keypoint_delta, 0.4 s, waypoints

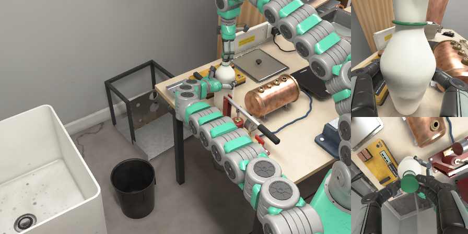R 174 910 1360, 0 100 0, 9 0 -100, 27, tips 0 -24 145, 12 20 146, -12 21 146. L 180 1035 1364, 65 28 70, 73 1 -68, 72, tips 0 42 145, 12 -46 146, -12 -48 147. Camera 1176, -3 68 74, 100 4 0

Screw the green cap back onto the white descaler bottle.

R500507500501500486499500514t500526489i500478491m500480492 L500502500489499510510501489t500458487i500536493m500536494
